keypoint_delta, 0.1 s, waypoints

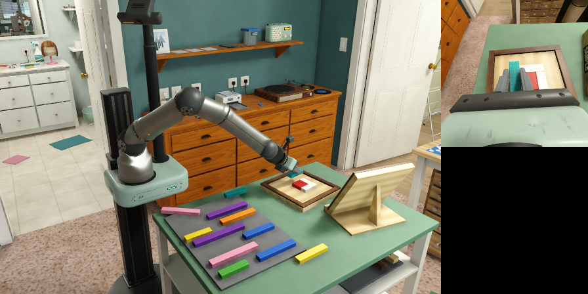R 308 695 1359, 61 64 47, 61 0 -79, 23. Base. Camera 783, -1 40 92, 100 2 0

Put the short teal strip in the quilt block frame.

R504508510510500488495500505 B500499500
